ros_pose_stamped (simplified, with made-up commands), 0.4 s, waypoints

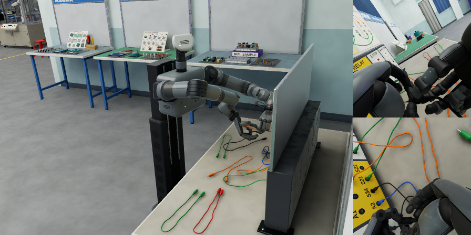R 531 41 142, 93 36 -11, 6 -42 -91, 26, tips 17 25 123, 25 67 125, 6 68 125, -13 40 67. L 559 39 137, 0 -37 -93, -32 88 -35, 0, tips 17 -33 107, 25 -55 108, 6 -45 63, -14 -43 56. Base. Camera 1299 -1410 921, -63 67 -39, 75 66 -6
right_pose: {position: {x: 0.5308, y: 0.0412, z: 0.1422}, orientation: {x: -0.689, y: 0.282, z: -0.485, w: 0.458}}
right_gripper: {position: 0.0257}
right_thumb: {thumb_x: 0.0172, thumb_y: 0.0253, thumb_z: 0.1234}
right_index: {index_x: 0.0253, index_y: 0.0666, index_z: 0.1248}
right_middle: {middle_x: 0.0056, middle_y: 0.0683, middle_z: 0.1245}
right_ring: {ring_x: -0.0131, ring_y: 0.0401, ring_z: 0.0669}
left_pose: {position: {x: 0.5592, y: 0.0386, z: 0.1374}, orientation: {x: 0.160, y: -0.969, z: 0.186, w: 0.029}}
left_gripper: {position: 0.0002}
left_thumb: {thumb_x: 0.0174, thumb_y: -0.0335, thumb_z: 0.1071}
left_index: {index_x: 0.0247, index_y: -0.0553, index_z: 0.1084}
left_middle: {middle_x: 0.0056, middle_y: -0.0449, middle_z: 0.0634}
left_ring: {ring_x: -0.0135, ring_y: -0.0427, ring_z: 0.0564}
base: {forward: 0.0000, left: 0.0000, turn_left: 0.000}

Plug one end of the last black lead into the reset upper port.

right_pose: {position: {x: 0.5344, y: 0.0419, z: 0.1409}, orientation: {x: -0.684, y: 0.281, z: -0.493, w: 0.459}}
right_gripper: {position: 0.0162}
right_thumb: {thumb_x: 0.0172, thumb_y: 0.0339, thumb_z: 0.1220}
right_index: {index_x: 0.0252, index_y: 0.0624, index_z: 0.1233}
right_middle: {middle_x: 0.0056, middle_y: 0.0642, middle_z: 0.1230}
right_ring: {ring_x: -0.0131, ring_y: 0.0402, ring_z: 0.0641}
left_pose: {position: {x: 0.5588, y: 0.0380, z: 0.1381}, orientation: {x: 0.160, y: -0.969, z: 0.186, w: 0.030}}
left_gripper: {position: 0.0000}
left_thumb: {thumb_x: 0.0199, thumb_y: -0.0417, thumb_z: 0.1040}
left_index: {index_x: 0.0237, index_y: -0.0463, index_z: 0.1025}
left_middle: {middle_x: 0.0056, middle_y: -0.0450, middle_z: 0.0634}
left_ring: {ring_x: -0.0134, ring_y: -0.0424, ring_z: 0.0566}
